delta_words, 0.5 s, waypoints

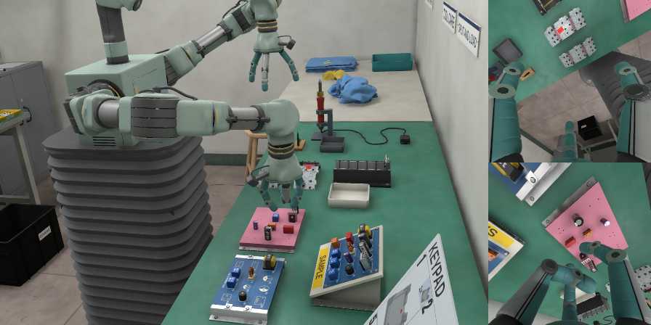R 54 543 1054, 1 99 13, -11 -12 99, 38, tips 0 28 102, 23 13 147, -23 14 147. L 56 327 1495, 0 100 0, -26 0 -97, 142, tips 0 82 147, 71 -41 147, -71 -41 147. Base. Camera 637, -3 37 93, 100 8 0

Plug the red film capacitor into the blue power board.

R up 6 tipnear 7 ccw 4 close 1t500500500i500500500m500500500 L right 0 B500500500
